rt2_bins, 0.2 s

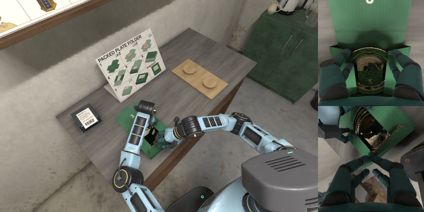R 431 67 932, 31 42 -85, -52 -68 -52, 2, tips 18 -11 131, 19 8 130, -19 11 131, -19 -11 131. L 577 83 861, 10 2 -99, 19 -98 0, 90, tips 19 53 131, 19 -52 131, -19 -52 131, -19 54 131. Base. Camera 146 249 1745, 48 -28 -83, -51 -86 0

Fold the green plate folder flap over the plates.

0 144 122 115 135 134 144 246 128 128 128 128 129 128 128 128 128 128 128 128 128 128 128 128 128 128 50 128 128 128 128 128 128 128 128 128 128 127 128 128 128 128
